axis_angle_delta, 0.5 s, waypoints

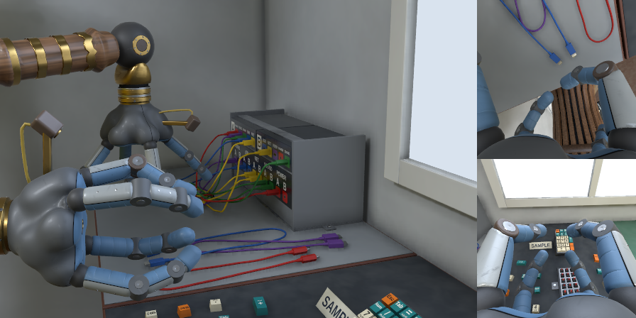R 634 -298 1009, 96 26 -9, 12 -70 -71, 55, tips 0 -37 179, 37 0 179, 0 37 179, -37 0 179. L 490 79 922, -1 0 -100, 60 -80 -1, 24, tips 0 22 162, 146 0 157, 0 -21 163, -145 0 158. Base. Camera 727 -831 1209, -5 97 -23, 100 5 -3

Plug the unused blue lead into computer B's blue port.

right position: 0.3 -0.7 0.1; rotation: -0.51 -0.29 -0.81 0.2; gripper: 5.5; thumb: 0.0 0.0 0.0; index: 0.0 0.0 0.0; middle: 0.0 0.0 0.0; ring: 0.0 0.0 0.0
left position: 0.7 -0.1 -8.0; rotation: 0.14 -0.39 0.91 0.9; gripper: 2.4; thumb: 0.0 0.0 0.0; index: 0.0 0.0 0.0; middle: 0.0 0.0 0.0; ring: 0.0 0.0 0.0
base: 0.0 0.0 0.0
